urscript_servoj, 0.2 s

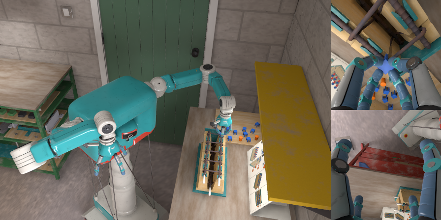R joints 113 83 -69 119 -52 103 157, 322 -267 369, 0 1 -100, 0 100 1, 126, tips 0 -73 123, 72 0 123, 0 72 123, -72 0 123. L joints 62 84 -54 108 -85 90 -108, 429 403 153, 0 0 -100, -84 -54 0, 17, tips 0 15 123, 15 0 123, 0 -15 123, -15 0 123. Torso joints 392. Base. Camera 1027 -716 1287, -53 58 -62, 73 68 1
servoj([1.9800, 1.4402, -1.2044, 2.0757, -0.9015, 1.7988, 2.7392]) # right
rq_move(0) # right
set_thumb([0.000, -0.073, 0.123]) # right
set_index([0.072, 0.000, 0.123]) # right
set_middle([0.000, 0.072, 0.123]) # right
set_ring([-0.072, 0.000, 0.123]) # right
servoj([1.0867, 1.4656, -0.9499, 1.8827, -1.4885, 1.5697, -1.8925]) # left
rq_move(222) # left
set_thumb([0.000, 0.015, 0.123]) # left
set_index([0.015, 0.000, 0.123]) # left
set_middle([0.000, -0.015, 0.123]) # left
set_ring([-0.015, 0.000, 0.123]) # left
set_torso([0.392])
set_base([0.000, 0.000, 0.0000])

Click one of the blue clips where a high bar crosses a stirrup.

servoj([1.9801, 1.4367, -1.2053, 2.0731, -0.9024, 1.7991, 2.7397]) # right
servoj([1.0713, 1.4602, -0.9564, 1.8817, -1.5016, 1.5538, -1.8937]) # left
rq_move(251) # left
set_thumb([0.000, 0.004, 0.117]) # left
set_index([-0.002, 0.000, 0.114]) # left
set_middle([0.000, 0.001, 0.114]) # left
set_ring([0.001, 0.000, 0.114]) # left
set_base([0.000, 0.000, -0.0007])
